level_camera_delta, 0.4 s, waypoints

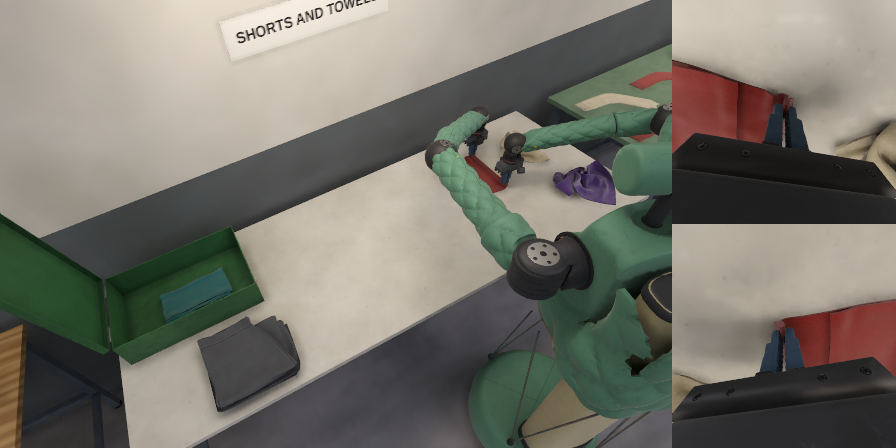R 621 1277 1310, 1 100 0, -91 1 -41, 6. L 526 1279 1527, 0 100 0, 91 0 41, 6. Base. Camera 1317, -8 75 66, 99 11 0

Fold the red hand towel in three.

R469469487501500498495 L469469488501500498501 B500500500
